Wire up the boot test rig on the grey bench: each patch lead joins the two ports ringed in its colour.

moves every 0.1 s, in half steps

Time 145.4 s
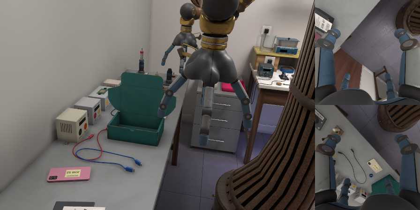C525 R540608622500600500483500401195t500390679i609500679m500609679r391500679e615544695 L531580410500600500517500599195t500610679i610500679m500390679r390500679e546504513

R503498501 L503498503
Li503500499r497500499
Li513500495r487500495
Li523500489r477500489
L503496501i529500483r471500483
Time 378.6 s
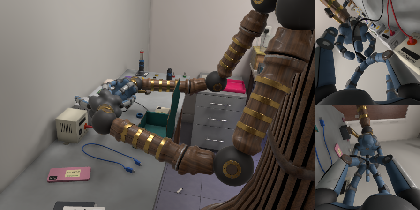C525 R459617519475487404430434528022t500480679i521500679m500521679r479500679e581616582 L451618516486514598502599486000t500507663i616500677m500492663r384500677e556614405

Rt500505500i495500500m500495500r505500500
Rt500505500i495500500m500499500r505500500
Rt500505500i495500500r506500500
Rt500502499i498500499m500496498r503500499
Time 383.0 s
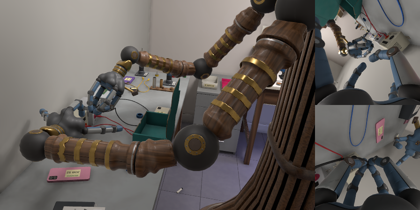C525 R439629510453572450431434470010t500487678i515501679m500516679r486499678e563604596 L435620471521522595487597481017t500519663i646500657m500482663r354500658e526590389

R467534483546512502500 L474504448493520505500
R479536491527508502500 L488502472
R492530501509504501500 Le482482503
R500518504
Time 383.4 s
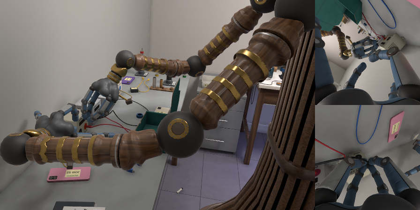C525 R434637509451579464430439462010t500487678i515501679m500516679r486499678e554600592 L433621465527524593484597480017t500519663i646500657m500482663r354500658e516582390

hold
R503502501
hold
L501500502
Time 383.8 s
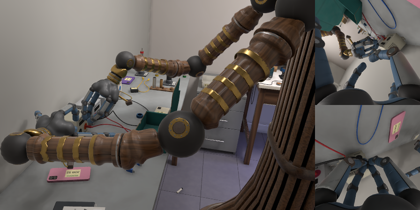C525 R434637509451579464430439463010t500487678i515501679m500516679r486499678e554600592 L433621465526524593485597479017t500519663i646500657m500482663r354500658e517582390

hold
hold
hold
L505496502
R503498503
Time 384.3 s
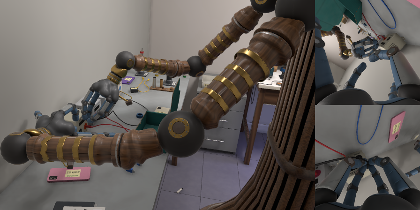C525 R434637509451579464430439463010t500487678i515501679m500516679r486499678e554600592 L433621466526524593484597479017t500519663i646500657m500482663r354500658e517582390

L503498503
hold
hold
hold
R503514503519502499500e473484498
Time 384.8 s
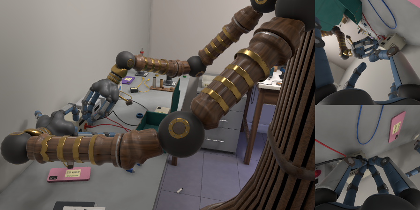C525 R434637509451579464430439463010t500487678i515501679m500516679r486499678e554600592 L433621466526524593485597479017t500519663i646500657m500482663r354500658e517582390

R504534505535502496500e452472488
R500548500547502493500e436464470
R496554495551502492500e426458453
R493550494544500492500e433460448
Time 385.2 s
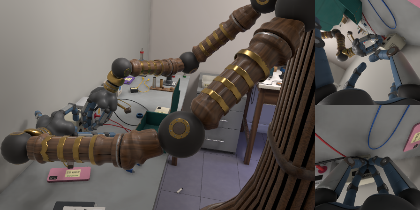C525 R434648510454589492427458447010t500487678i515501679m500516679r486499678e542594587 L433621466526524593485597479017t500519663i646500657m500482663r354500658e517582390

R493540499534500494500e447468451
R496526502520500496500e469480467
R499510503
R499502503
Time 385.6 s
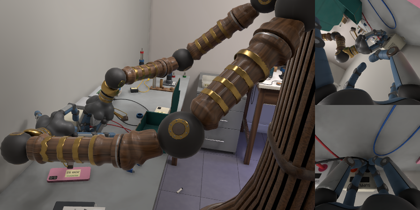C525 R432654510457590507426470440010t500487678i515501679m500516679r486499678e536589580 L433621466526524593485597479017t500519663i646500657m500482663r354500658e517582390

R497500503
R494498502
R494498502
hold
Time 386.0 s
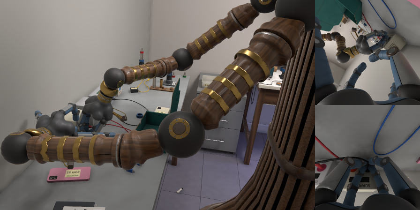C525 R431655510458590507426470441010t500486678i515501679m501516679r486499678e535589580 L433621466526524593484597479017t500519663i646500657m500482663r354500658e517582390

hold
R497498503t500523485i467499476m499466476r533501476
R495498504t500529479i459499467m499458467r540501467
R493498505500500504500t500530478i458499466m499457466r541501466
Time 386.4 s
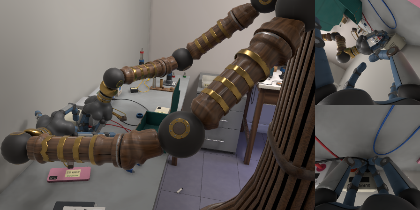C525 R431655510458590507426470440010t500487678i515501679m501516679r487498678e535589580 L433621466526524593484597479017t500519663i646500657m500482663r354500658e517582390

R490498506501502508500
R488500507501502508500
R486498508501500508500i457499465
R482498510500500506500
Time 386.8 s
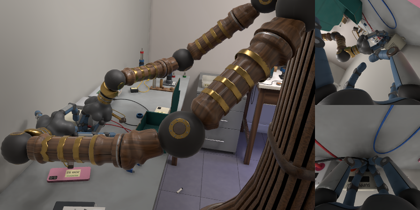C525 R429655511454588508427467440009t500487678i516500679m502515678r488498678e536590580 L433621466526524593484597479017t500519663i646500657m500482663r354500658e517582390

R479498511500502506500
R477498512
R477498512
R477498512501500502500
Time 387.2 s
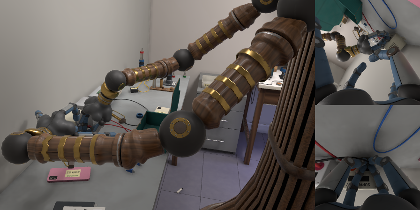C525 R429655511452587508427466440008t500486679i516499679m503513678r489496677e536590579 L433620466526524593484597479017t500519663i646500657m500482663r354500658e516582390

hold
R477500512
R477502512
hold
R478502514
hold
R479500513
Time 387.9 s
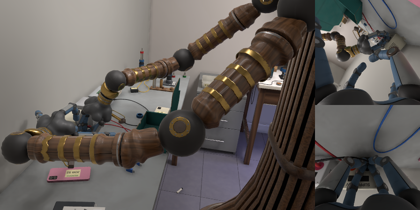C525 R428655510452587508428466440008t500485679i516499679m503513677r489495677e535590579 L433620466526524593484597479017t500519663i646500657m500482663r354500658e516582391

R485500511
R491498510
R495498509
R497498508
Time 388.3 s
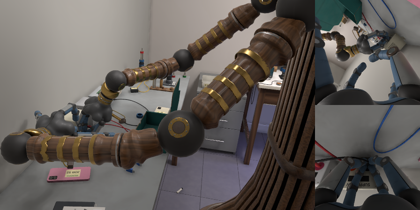C525 R429655511452587508428466440008t500486679i516500679m502513678r488496677e536590580 L433621466526524593485597479017t500519663i646500657m500482663r354500658e516582390

hold
hold
Rt500527481i461500470m498463471r535503471
Rt500513490i478500484m498480485r518503486
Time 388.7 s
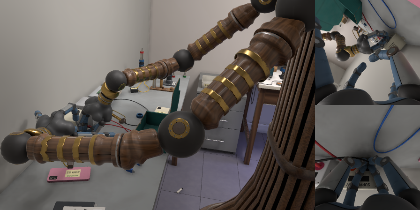C525 R429655511452587508428466440008t500486678i516500679m502514678r488497678e536590580 L433621466526524593484597479017t500519663i646500657m500482663r354500658e516582390

Rt500496498i500500497m498502497r496503498
Rt500490500i508500500m498510500r488503501
R496496506t500489501i509500501m497511501r486504502
Rt500491503i509500502m497512503r484505504
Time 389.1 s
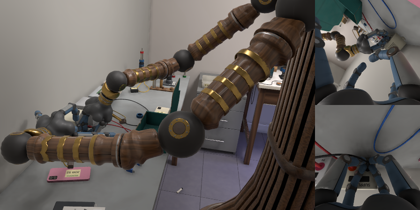C525 R429655511451587508428465440020t500477678i522500678m503517676r486496675e537591580 L433621466526524593484597479017t500519663i646500657m500482663r354500658e516582390

Rt500496501i504500501m496513504r483506505
Rt500500501i500500501m495513504r482506506
Rt500502500i498500500m495513505r481507507
Rm495513505r481508507
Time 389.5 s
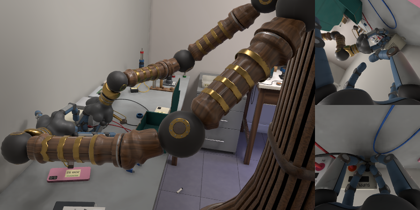C525 R430655510451587508428465440027t500475679i525500679m502521677r482497675e537591580 L433621466526524593484597479017t500519663i646500657m500482663r354500658e516582390

Rm494513505r480508507
Rr480509507
Rr479510507
Rm494509503r479510507
R488488512m493509503r478511507
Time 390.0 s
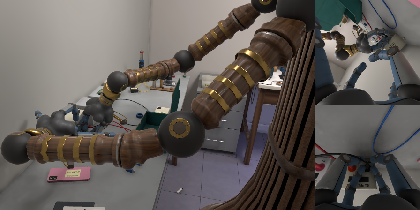C525 R430655510451587508428465440031t500476679i524500679m501526679r479497677e537591580 L433621466526524593484597479017t500519663i646500657m500482663r354500658e516582390

R491478510m493508503r478511507
R491452510r477512507e482478510
R491418510m493505502e474470515
R493408509m494504501r480513505e473468513
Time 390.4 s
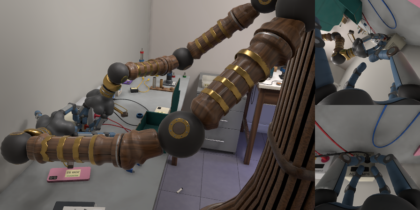C525 R431644510451587508428465441033t500476679i524500679m500529680r473499680e535589582 L433621466526524593484597479017t500519663i646500657m500482663r354500658e516582390

R490422508m494502501e475470508
R492448506m495502501r484512504
Rm499499500r493505502
Rm504495498r512493497
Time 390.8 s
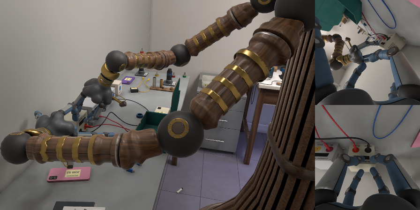C525 R429635511452587508428465440034t500476679i524500679m495529681r460509684e532585583 L432621466526524593485597479017t500519663i646500657m500482663r354500658e516582390

R504496500m505494498r516491496
Rr513493496
hold
R503500503r503498499
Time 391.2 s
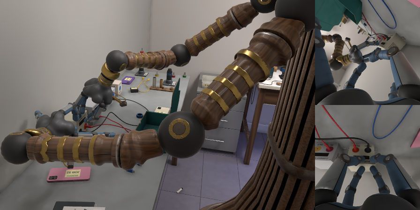C525 R429635511451587508428465440029t500476679i524500679m500524679r474501679e532585583 L433621466526524593484597479017t500519663i646500657m500482663r354500658e517582390

R503512501
R504524500501502502500
R508540499501504502500
R508552499499504503500
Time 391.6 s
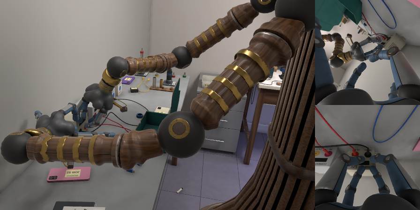C525 R430642511451587509427465441029t500476679i524500679m500524679r476499679e534587582 L433621466526524593484597479017t500519663i646500657m500482663r354500658e517582390

R506558500499504503500r499501500
R506554500e508512488
R504540500501502502500e502506490
R503526501e501504493
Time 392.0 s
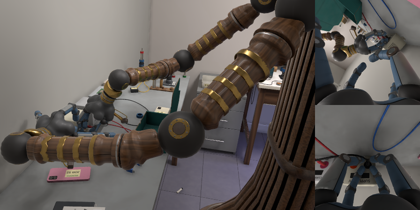C525 R431653510450586511426464443028t500476679i524500679m500524679r476500679e537591580 L433621466526524593485597479017t500519663i646500657m500482663r354500658e517582390

R503516501
R503508503
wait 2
Rt500500499
hold
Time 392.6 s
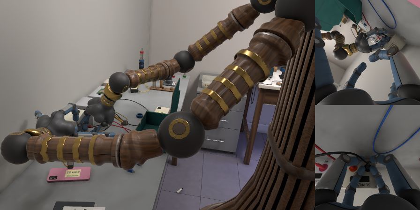C525 R431655510450586511426464443028t500476679i524500679m500524679r476500679e537591580 L433621466526524593485597479017t500519663i646500657m500482663r354500658e517582390

Rt500503500i497500500m500497500r502500500
Rt500504501i494500500m500495500r504500501
Rm500494500
Rt500505500i494500500m500494500r505500500
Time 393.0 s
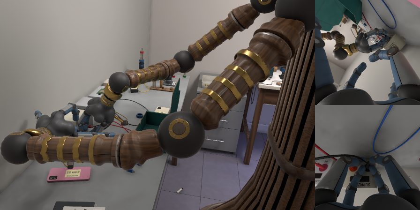C525 R431655510450586511426464443021t500479679i520500679m500520679r478500680e537591580 L433621466526524593485597479017t500519663i646500657m500482663r354500658e517582390

Rt500506499i494500499m500494499r507500499
Rt500506499i494500499m500499499r507500499
Rt500505500i494500500m500500499r506500500
Rt500505500i499500500r500500499
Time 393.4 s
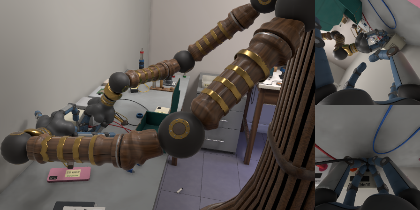C525 R431655510450586510426464443015t500485679i515500680m500519680r484500680e537591580 L433621466526524593485597479017t500519663i646500657m500482663r354500658e517582390

Rt500505500i500500499r500500499
Rt500507499
Rt500505499
Rt500513492i480499489m500482490r517500490
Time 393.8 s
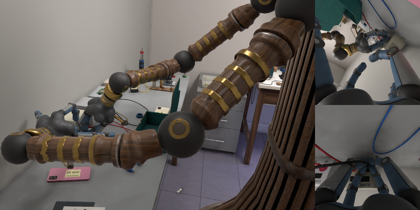C525 R431655510450586510426464443012t500488680i517501679m500520680r483500679e537591580 L433621466526524593485597479017t500519663i646500657m500482663r354500658e517582390

Rt500524483i464499476m500465477r533500477
Rt500527479i460499470m500460471r537500472
Rt500522485i467498477m499468478r530500479
Ri467498478r529500480
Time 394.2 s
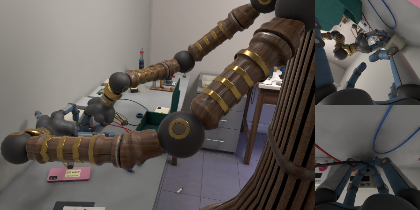C525 R431655510450586511426464443006t500491678i513502678m501517678r488500677e537591580 L433621466526524593485597479017t500519663i646500657m500482663r354500658e517582390

R503500501
hold
Rt500523484i465498475m499467477r531500478
Rt500527480i460498469m499461471r536500472
R497500503t500530478i457498465m499458467r539501468
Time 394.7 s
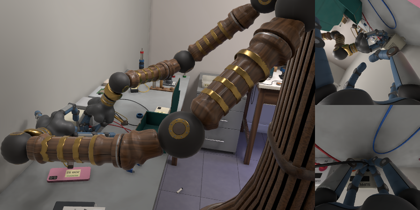C525 R431655510450586511426464443006t500491678i513502678m501516678r488499677e537591580 L433621466526524593484597479017t500519663i646500657m500482663r354500658e517582390

R493500503
R489500505t500530477
R483502507
R482502508
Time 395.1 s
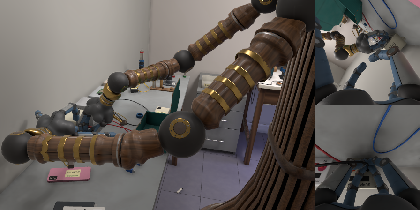C525 R430655510450586510426464443005t500490679i513501678m502515677r488498677e537591579 L433620466526524593484597479017t500519663i646500657m500482663r354500658e517582390

R482502508
R480502508
R480500508
R479500507
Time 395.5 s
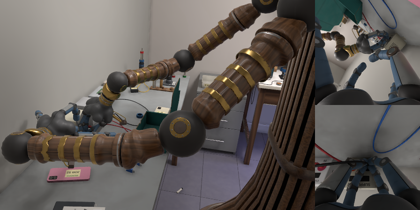C525 R430655510451586510426465443005t500489679i513499678m502513677r489497676e536590579 L433620466526524593484597479017t500519663i646500657m500482663r354500658e516582390

R479502507
R479504507
hold
R480506508
hold
R480504508
hold
R485502506
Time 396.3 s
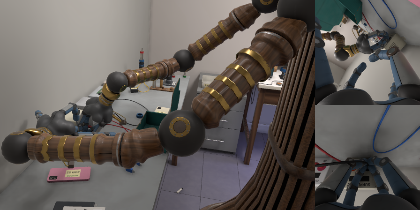C525 R429655510451586510426465443005t500488679i513499678m502513677r489497676e536590578 L433620466526524593484597479017t500519663i646500657m500482663r354500658e516582391

R492502506
R495500504
R497500503
R497500503
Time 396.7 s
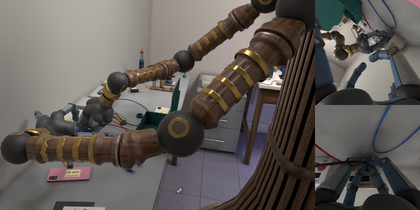C525 R430655510450586510426464443005t500489679i513500678m502514677r489497677e537591579 L433621466526524593485597479017t500519663i646500657m500482663r354500658e516582390

hold
hold
Rt500528479i461500469m498465472r534502472
Rt500512489i479500484m498481486r517502487
